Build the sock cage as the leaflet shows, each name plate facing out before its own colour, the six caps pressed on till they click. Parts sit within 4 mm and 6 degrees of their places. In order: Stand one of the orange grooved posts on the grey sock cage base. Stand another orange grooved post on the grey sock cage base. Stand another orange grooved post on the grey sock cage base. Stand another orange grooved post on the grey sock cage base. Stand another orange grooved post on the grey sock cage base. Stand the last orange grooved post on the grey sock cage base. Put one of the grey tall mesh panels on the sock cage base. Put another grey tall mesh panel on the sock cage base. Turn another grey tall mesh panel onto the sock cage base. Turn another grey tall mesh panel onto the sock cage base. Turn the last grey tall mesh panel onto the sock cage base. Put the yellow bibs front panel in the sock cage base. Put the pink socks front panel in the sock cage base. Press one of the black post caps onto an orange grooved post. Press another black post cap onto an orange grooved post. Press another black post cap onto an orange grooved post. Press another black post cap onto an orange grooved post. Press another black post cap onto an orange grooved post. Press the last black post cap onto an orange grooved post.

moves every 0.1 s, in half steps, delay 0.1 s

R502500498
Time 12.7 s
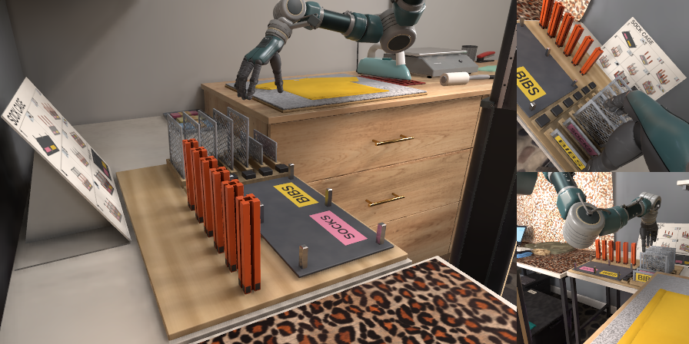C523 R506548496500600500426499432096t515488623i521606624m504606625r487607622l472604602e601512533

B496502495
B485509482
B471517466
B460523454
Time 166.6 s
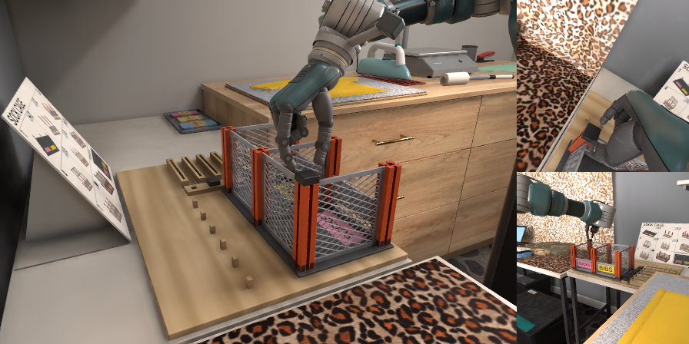C523 R517547380508598484409500458018t516524624i515571625m506544564r490543556l478541551e552509481

R453490587t499499500i500499500m500499507r500498504l500499504e496486573
R454496589m500500506r500497504l501498504
R454498591i500501500m500500504r500498504l501499504
R452498591l501500504
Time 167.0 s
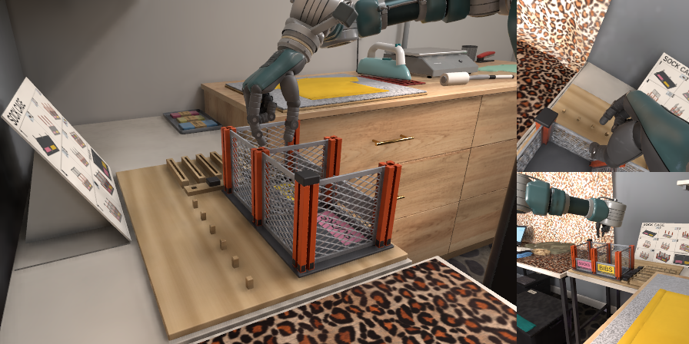C523 R506546400508598484409500458019t515523624i515570625m507543572r490540562l479539556e552507498

R452498591m500500502
R452500591r500500502
R452498591498500498500l500500501e514490559
R452498591r500501501e513488553
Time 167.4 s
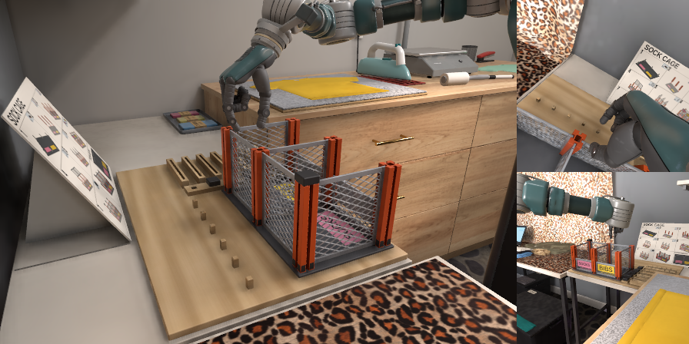C523 R495546420509598483409501458019t515523624i515571625m507543574r490539565l479539559e554506512

R452498591r500501501e514490546
R454498589
R454498589
R454504591
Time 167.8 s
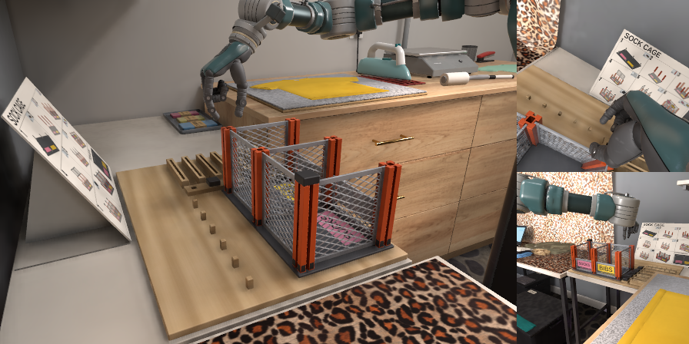C523 R484546440509598483409501458019t515523624i515571625m507543574r490540566l479539560e557504521

R452508589
R462532574
R477566550
R489592524
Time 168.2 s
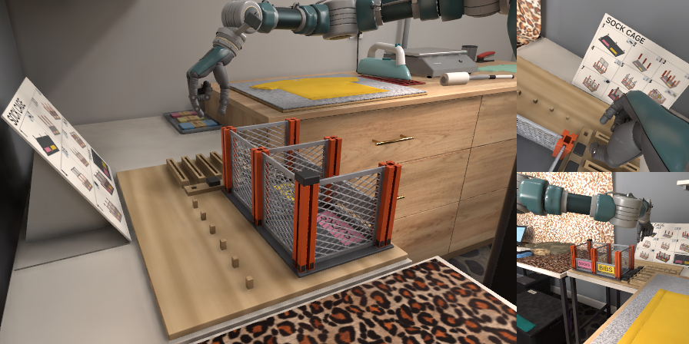C523 R475554457509598483409501458019t515523624i515571625m507543574r490540566l479539560e560506524

R499600506e502532488
R504600499e502532484
R506598499
R506582497
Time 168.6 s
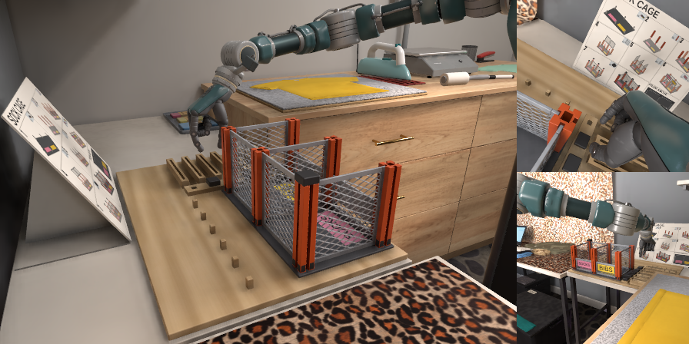C523 R474576457509598483409501458019t515523624i515571625m507543574r490540566l479539560e560514521

R504556497
R504528499
R506508499
R504500499
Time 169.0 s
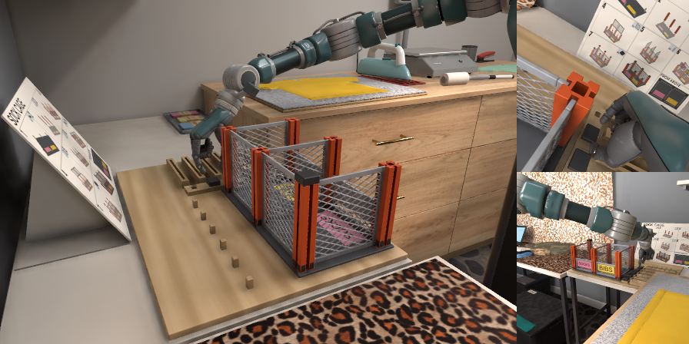C523 R474584457509598483409501458019t515523624i515571625m507543574r490540566l479539560e561517519

hold
hold
R503504495
R503516494498500500500
R505526491
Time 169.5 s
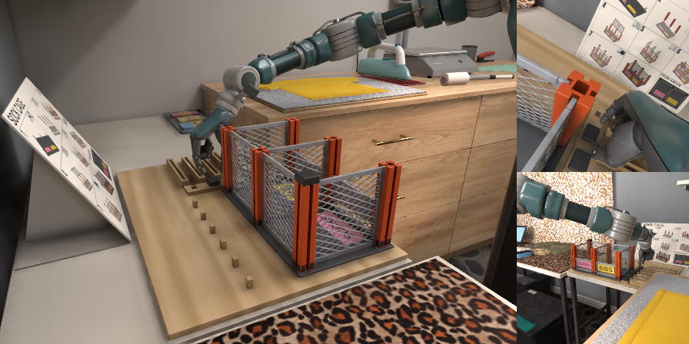C523 R474585457509598483409501458019t515523624i515571625m507543574r490540566l479539560e560518518

R505528489498500500500
R503520490
hold
hold
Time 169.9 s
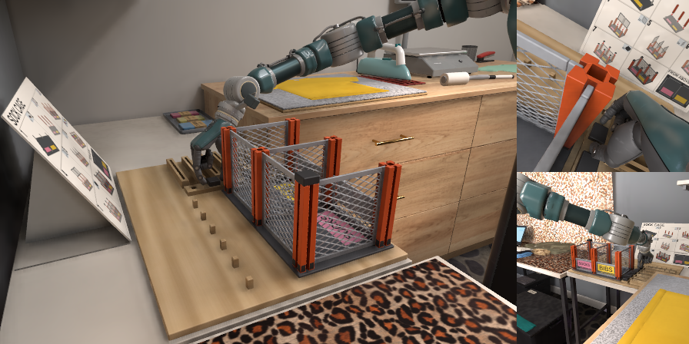C523 R474591455509598481409500458019t515523624i515571625m507543574r490540566l479539560e560521515

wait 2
R504498499t500503500i500497500
Rt500505500i500496500
Ri500496500
Rt500505500i500496500
